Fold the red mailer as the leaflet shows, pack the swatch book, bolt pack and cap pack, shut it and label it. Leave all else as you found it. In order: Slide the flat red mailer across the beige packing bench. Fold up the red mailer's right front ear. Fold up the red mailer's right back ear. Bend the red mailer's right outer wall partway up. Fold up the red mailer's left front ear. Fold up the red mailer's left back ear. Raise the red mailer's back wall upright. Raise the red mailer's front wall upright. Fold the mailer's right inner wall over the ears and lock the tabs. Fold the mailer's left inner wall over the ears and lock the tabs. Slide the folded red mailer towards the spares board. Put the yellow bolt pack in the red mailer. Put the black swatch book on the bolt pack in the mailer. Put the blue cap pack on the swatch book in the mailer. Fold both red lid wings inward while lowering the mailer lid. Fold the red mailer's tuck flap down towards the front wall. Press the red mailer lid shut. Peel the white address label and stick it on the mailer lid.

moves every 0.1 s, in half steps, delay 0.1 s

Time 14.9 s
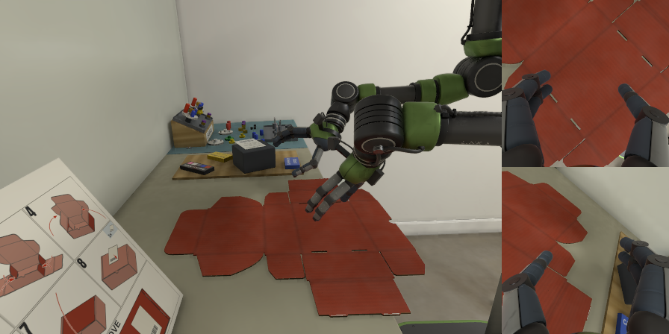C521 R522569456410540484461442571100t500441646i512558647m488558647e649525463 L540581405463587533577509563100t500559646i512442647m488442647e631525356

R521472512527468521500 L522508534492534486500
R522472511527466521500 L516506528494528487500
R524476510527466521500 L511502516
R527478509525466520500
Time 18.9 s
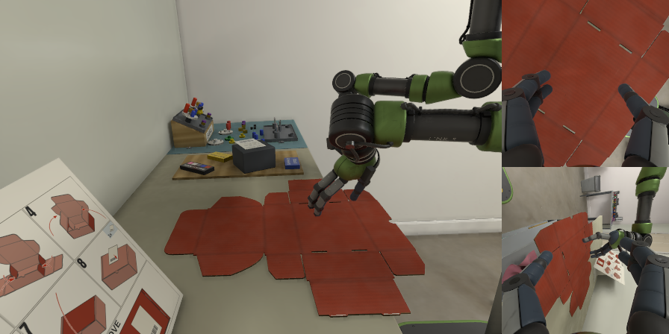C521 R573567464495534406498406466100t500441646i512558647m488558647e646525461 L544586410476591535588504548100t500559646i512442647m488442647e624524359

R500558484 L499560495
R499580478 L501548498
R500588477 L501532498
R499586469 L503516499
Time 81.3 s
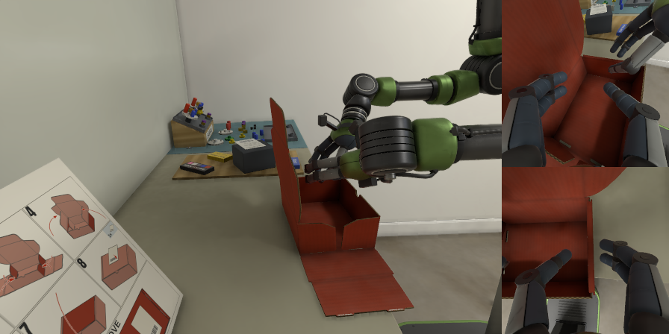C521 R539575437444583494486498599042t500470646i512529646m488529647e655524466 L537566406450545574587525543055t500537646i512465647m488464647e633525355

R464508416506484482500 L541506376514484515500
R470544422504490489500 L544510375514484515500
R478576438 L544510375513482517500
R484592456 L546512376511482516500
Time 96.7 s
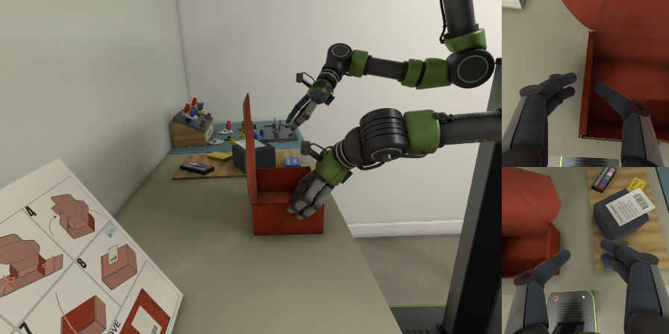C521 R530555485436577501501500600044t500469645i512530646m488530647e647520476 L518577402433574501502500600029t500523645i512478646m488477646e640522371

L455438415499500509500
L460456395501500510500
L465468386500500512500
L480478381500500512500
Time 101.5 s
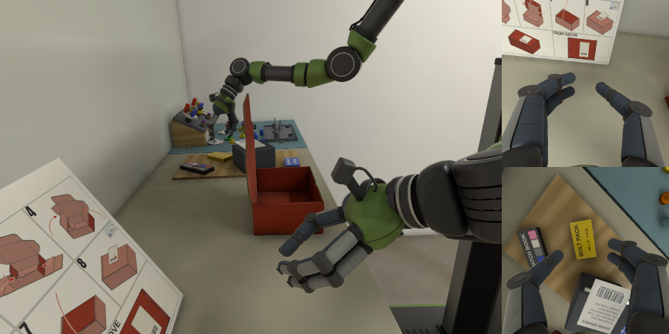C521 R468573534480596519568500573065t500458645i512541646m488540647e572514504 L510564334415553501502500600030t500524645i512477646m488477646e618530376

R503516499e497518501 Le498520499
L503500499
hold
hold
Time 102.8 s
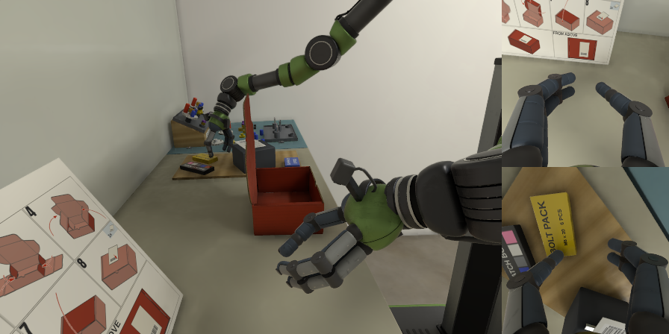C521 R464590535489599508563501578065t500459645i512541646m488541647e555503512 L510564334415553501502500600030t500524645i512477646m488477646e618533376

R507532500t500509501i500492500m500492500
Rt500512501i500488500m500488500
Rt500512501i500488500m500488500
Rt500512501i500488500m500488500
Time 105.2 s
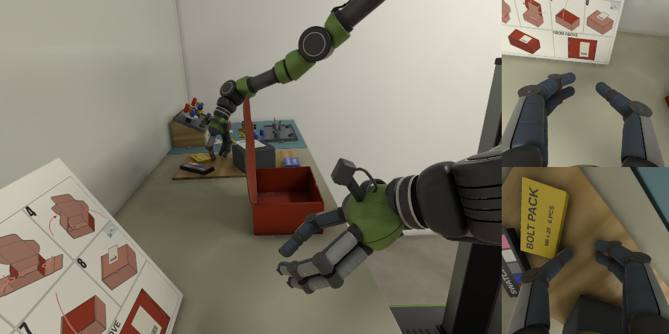C521 R464593535489599508563501578033t500472648i512522647m488522647e553500514 L510564334415553501502500600030t500524645i512477646m488477646e618534376

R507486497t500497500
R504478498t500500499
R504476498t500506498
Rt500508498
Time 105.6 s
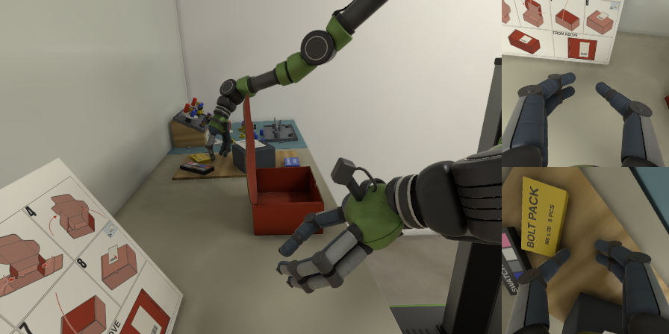C521 R464591535489599509563500578037t500468648i512522647m488522647e555502512 L510564334415553501502500600030t500524645i512477646m488477646e618534376

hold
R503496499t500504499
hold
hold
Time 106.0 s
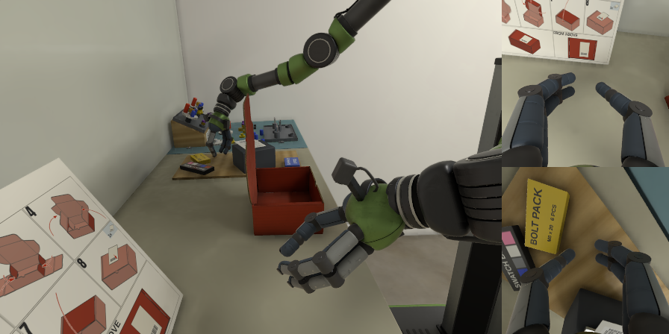C521 R464589535489599509563500578029t500476646i512522647m488522647e556504512 L510564334415553501502500600030t500524645i512477646m488477646e618534376

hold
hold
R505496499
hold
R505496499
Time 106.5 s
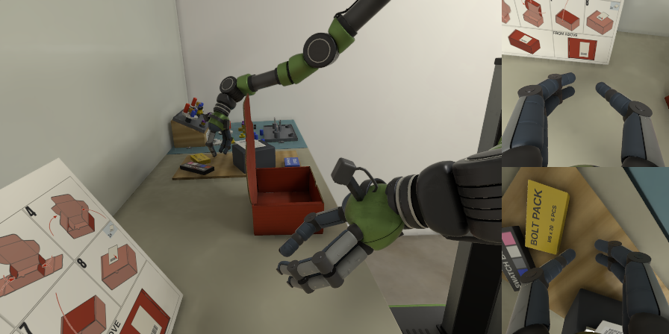C521 R465589535490599509563500578028t500477646i512522647m488522647e557504512 L510564334415553501502500600030t500524645i512477646m488477646e618534376

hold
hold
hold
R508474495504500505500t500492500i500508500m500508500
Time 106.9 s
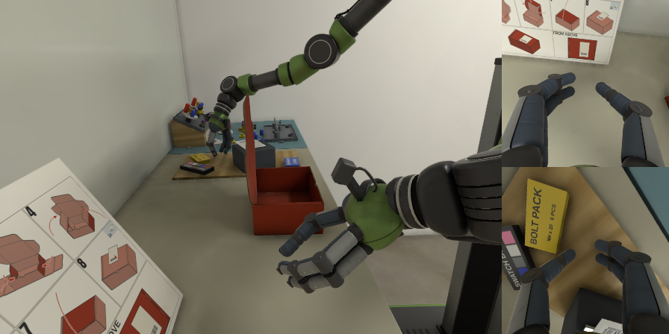C521 R465589535489599509563500578028t500477646i512522647m488522647e557505512 L510564334415553501502500600030t500524645i512477646m488477646e618534376

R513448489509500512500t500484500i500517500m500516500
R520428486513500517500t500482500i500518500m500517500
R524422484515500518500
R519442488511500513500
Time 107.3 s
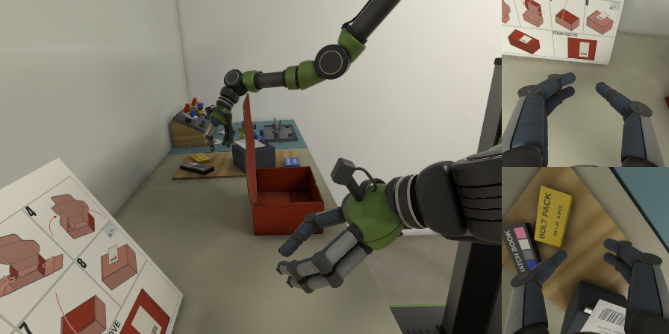C521 R466581534483598514563500578059t500461646i512537647m488537647e564513508 L510564334415553501502500600030t500524645i512477646m488477646e618534376

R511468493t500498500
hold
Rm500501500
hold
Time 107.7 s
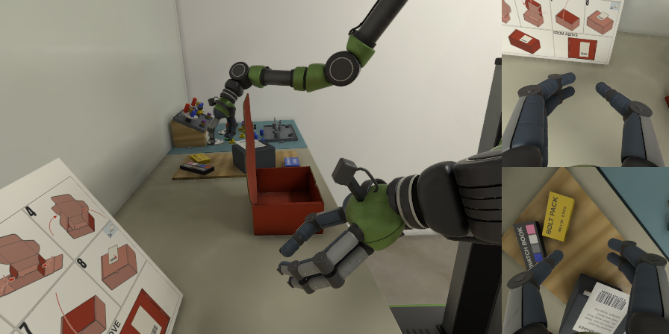C521 R468576533479596517563500578066t500458646i512541647m488540647e571518504 L510564334415553501502500600030t500524645i512477646m488477646e618534376

hold
hold
R482472494503510499500
R459446490503522499500
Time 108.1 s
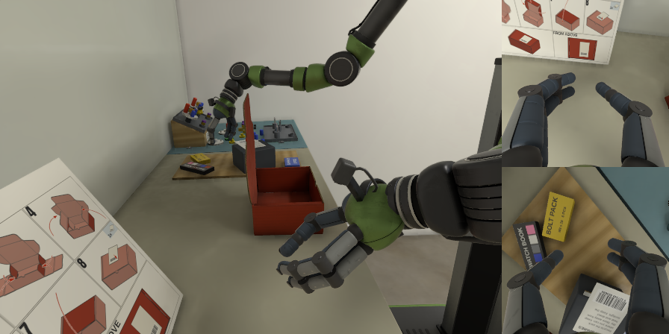C521 R468576533479596517563500578066t500458646i512541647m488541647e571518504 L510564334415553501502500600030t500524645i512477646m488477646e618534376

R438422487503532499500
R433414484501536498500
R430410484500538500500
R433410484499538502500
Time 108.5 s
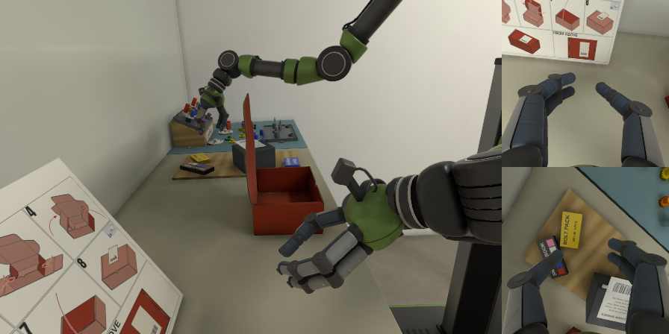C521 R458564531483596522576498565066t500458646i512541647m488541647e564514503 L510564334415553501502500600030t500524645i512477646m488477646e618534376

R445424486499534502500
R459440490499526502500
R475464495499516502500
hold
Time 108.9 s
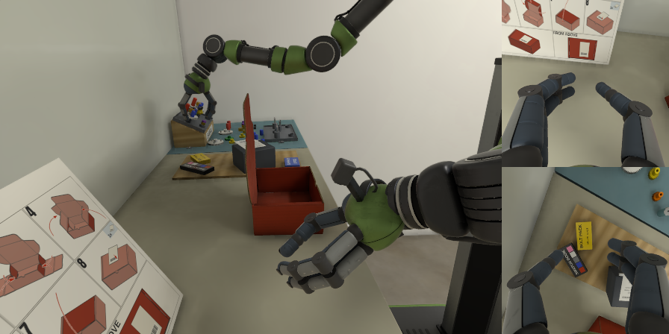C521 R449552529487596524586499550066t500458646i512541647m488541647e555506502 L510564334415553501502500600030t500524645i512477646m488477646e618534376

hold
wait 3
R503500499 L502498501
R503504499e498506499 Le498506499
R503512499e498514499 Le498514499
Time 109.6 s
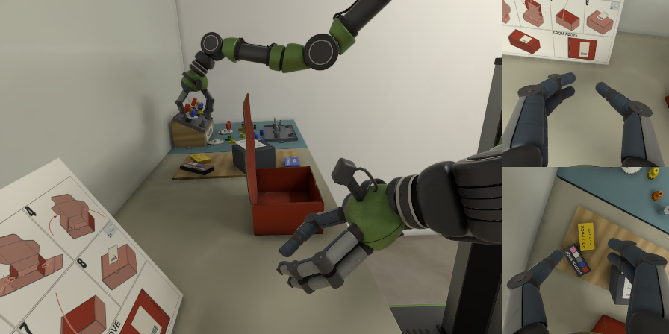C521 R448551529487596524587500549066t500458646i512541647m488541647e554505502 L510564334415553501502500600030t500524645i512477646m488477646e619534376

R503522499e498524499 Le497524498
R503530499e498530499 Le498532496
R503536499e497536501 L501496498e496538495
R503542499e497542501 Le496544495
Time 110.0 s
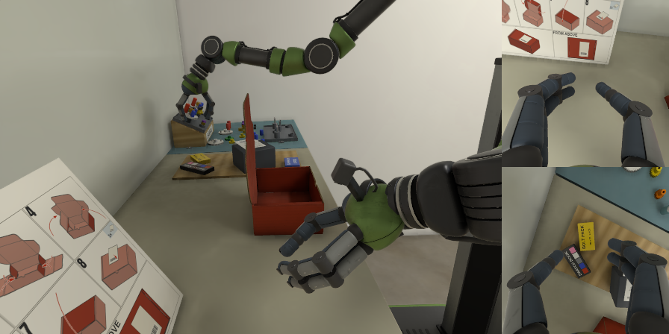C521 R448555529487596524587500549066t500458646i512541647m488541647e554510502 L510564334415553501502500600030t500524645i512477646m488477646e618538376

R502546501e497548501 Le494550494
R502550501e497550501 Le494554494
R502550501e497552501 Le492554493
R503550499e498550499 Le492552493
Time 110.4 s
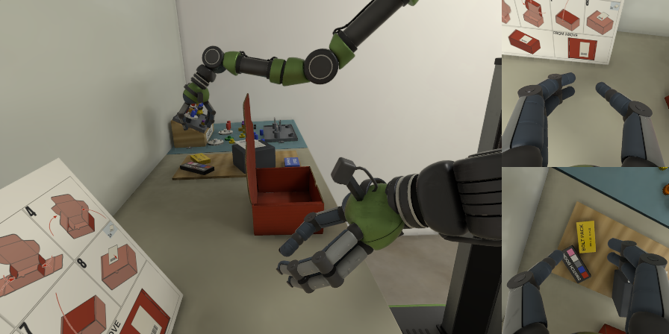C521 R448563529487596524587500549066t500458646i512541647m488541647e554518502 L510564334415553501501500600030t500524645i512477646m488477646e618547375

R503546499e498548499 Le492550490
R503544499e498544499 Le492546490
R503538499e497540501 L502500501e492542490
R502532501e497532501 Le492534493
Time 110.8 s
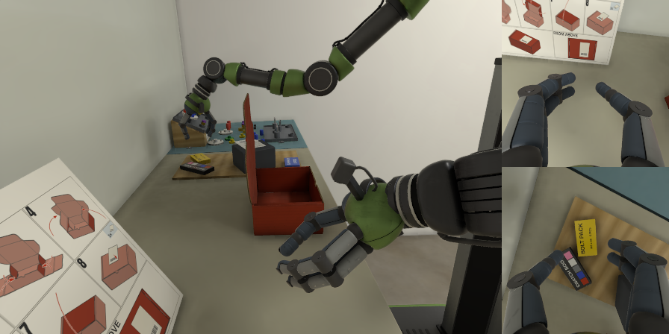C521 R448570529487596524587500549066t500458646i512541647m488541647e554525502 L510563334415553501502500600030t500524645i512477646m488477646e617553374

R502524501e497524501
R502516501 L503500499
hold
hold
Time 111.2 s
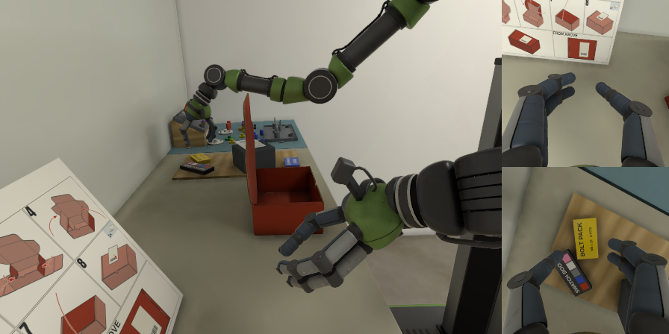C521 R448575529487596524587500549066t500458646i512541647m488541647e554530502 L510564334415553501502500600030t500524645i512477646m488477646e616559373

hold
R499522506491500495500
R496544511482500492500
R492562518477502488500
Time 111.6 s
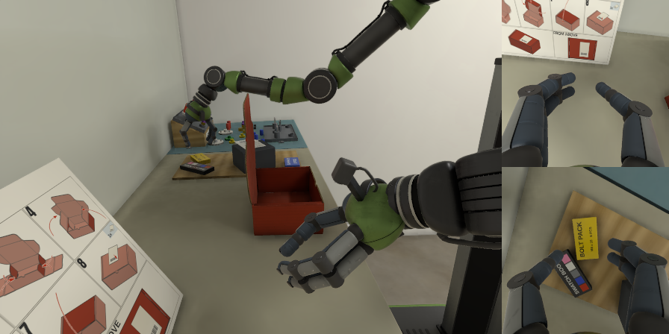C521 R447579529489597520587499549066t500458646i512541647m488541647e552528504 L510564334415553501502500600030t500524645i512477646m488477646e616559373

R494566518477502488500
R496564514
R499558509490500497500
R502544504
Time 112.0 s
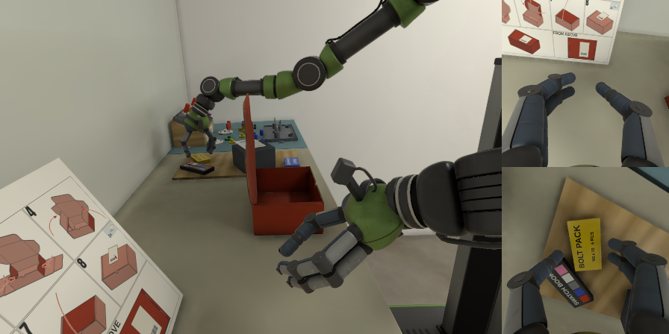C521 R446590532495599510588500548066t500458646i512541647m488541647e546518509 L510564334415553501502500600030t500524645i512477646m488477646e616559373

R503530502
R503514502500500500500
R504508500
hold
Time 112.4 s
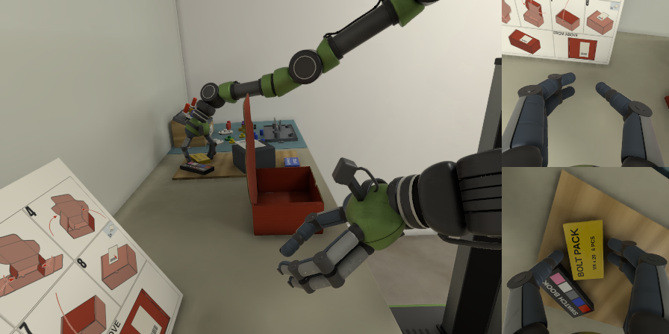C521 R446593532495599509588500548066t500458646i512541647m488540646e543514510 L510564333415553501502500600030t500524645i512477646m488477646e616558373

Rt500504500i500496500m500496501
Rt500512500i500488500m500488501
hold
Rt500512499i500488499m500488500
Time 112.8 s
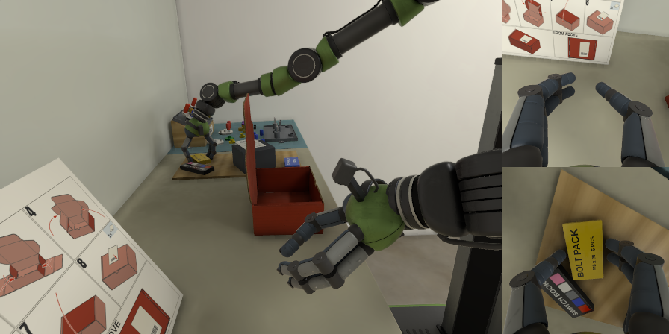C521 R446593532496599509588499548052t500466646i512533647m488538647e543514510 L510564334415553501502500600030t500524645i512477646m488477646e616558373

Rt500501500i500494500m500488500
Rt500499500i500499500m500488500
Rm500488500
Ri500500499m500487499
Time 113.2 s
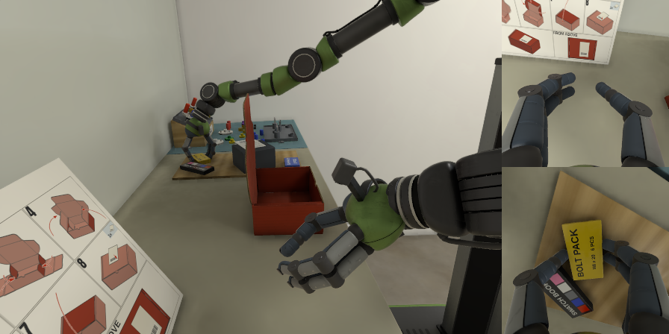C521 R446593532496599510588499548049t500466646i512531647m488533647e543514510 L510564334415553501502500600030t500524645i512477646m488477646e616559373

Rt500509498i500493498m500496499
Rt500516496i500486497m500493498
Rt500522493i500482496m500488497
Rt500520494m500486497
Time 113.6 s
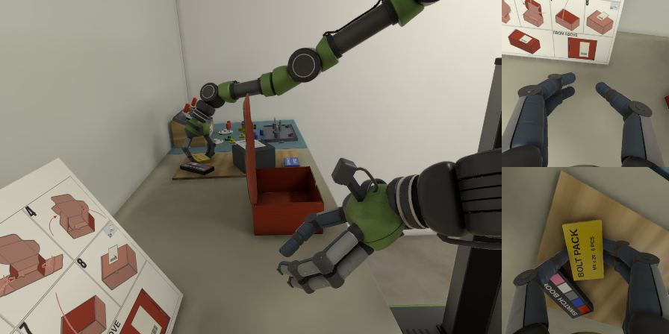C521 R446593532496599509588499548045t500470645i512531647m488532646e543514510 L510564334415553501502500600030t500524645i512477646m488477646e616559373

Ri500481495m500485497
Rt500518495
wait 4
R504504498
R504496498
R504488498
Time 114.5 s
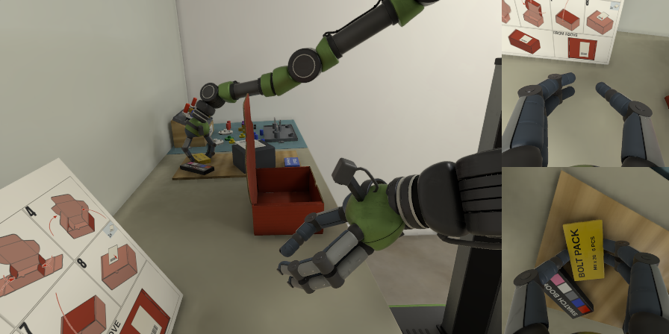C521 R446593532496599509588499548044t500471645i512531647m488532646e543514510 L510564334415553501502500600030t500524645i512477646m488477646e616559373

R503480499
R503472499
R503476499
hold
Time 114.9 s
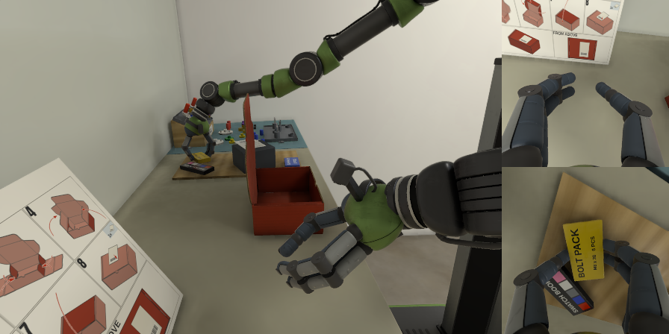C521 R446591532495599509588500548044t500470645i512531647m488532646e545518509 L510564334415553501502500600030t500524645i512477646m488477646e616559373

hold
R503496499
hold
hold
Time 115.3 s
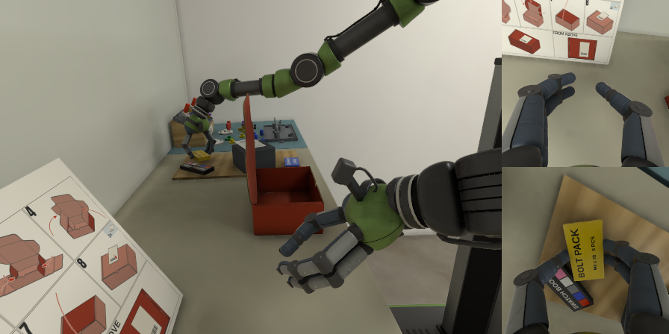C521 R446590532495599509588500548044t500470645i512531647m488532646e545518509 L510564334415553501502500600030t500524645i512477646m488477646e616559373

hold
R503450499502496501500
R503404499502492501500
R514368499502488504500
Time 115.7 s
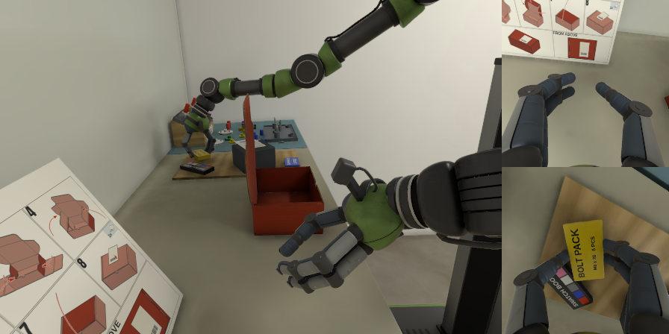C521 R446584532494599510587500550044t500470645i512531647m488532646e547519509 L510564334415553501502500600030t500524645i512477646m488477646e616559373

R533366496502488504500
R567390493503488502500
R599418489502488501500
R625452481502488501500
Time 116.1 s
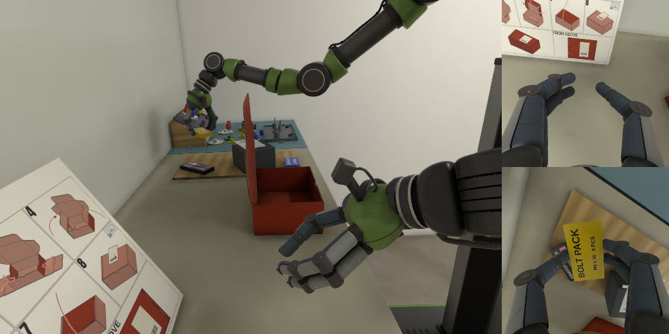C521 R452566531492599511583501555044t500470645i512531647m488532646e551525508 L510564334415553501502500600030t500524645i512477646m488477646e616559373

R637476472502488501500
R641492463503486499500
R640498460503488499500
R641500458502488501500
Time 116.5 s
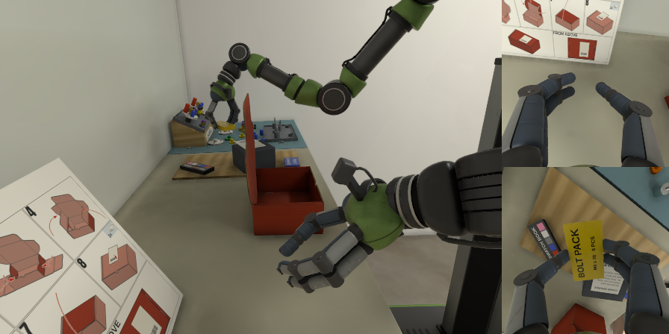C521 R474561527490599512579501561044t500470645i512531647m488532646e566539504 L510564334415553501502500600030t500524645i512477646m488477646e616559373

R639502457502488501500
R632502446502486501500
R622504428502486501500
R603506405502486501500
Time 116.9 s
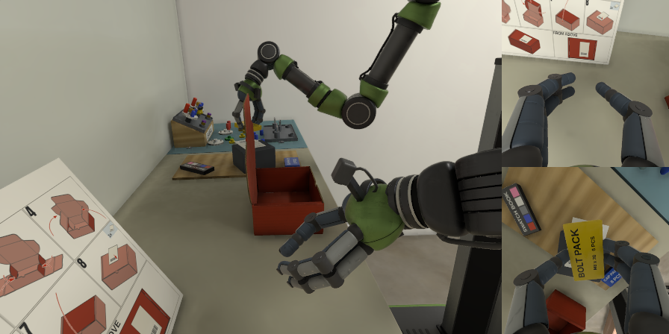C521 R499561517487598512574501567044t500470645i512531647m488532646e588552497 L510564334415553501502500600030t500524645i512477646m488477646e616559373

R585508388503488499500
R572508378503488499500
R567506372502488501500
R565506371502488501500
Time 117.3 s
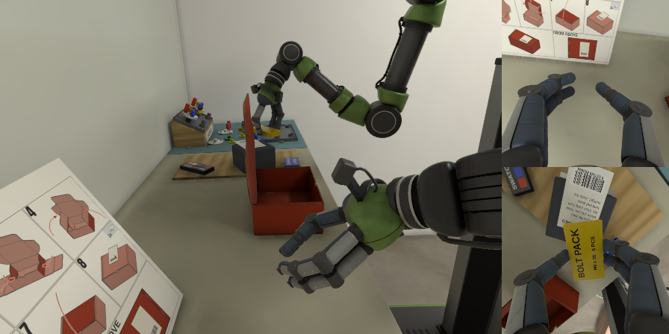C521 R510562500486598514570500572044t500470645i512531647m488532646e598556490 L510564334415553501502500600030t500524645i512477646m488477646e616559373

R562506372501488503500
R548510368499488502500
R533512366499488502500
R514514362502486501500
